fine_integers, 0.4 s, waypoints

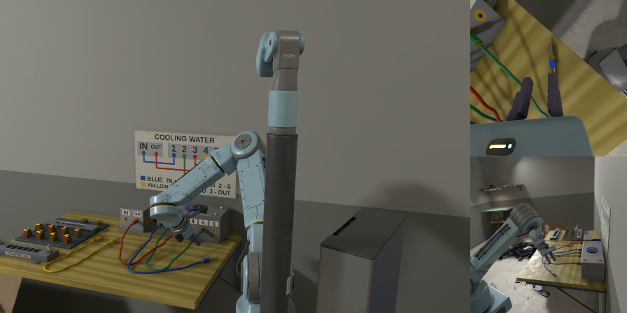R 450 -202 86, -20 -61 -77, -95 32 -1, 26. Base. Camera -357 754 636, 55 -81 -20, -82 -57 2
45018,-20213,8558,14685,-20618,5457,2602,0,0,0

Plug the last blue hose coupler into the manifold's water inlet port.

43649,-19817,5502,14024,-20949,5116,2602,-2,-5,1
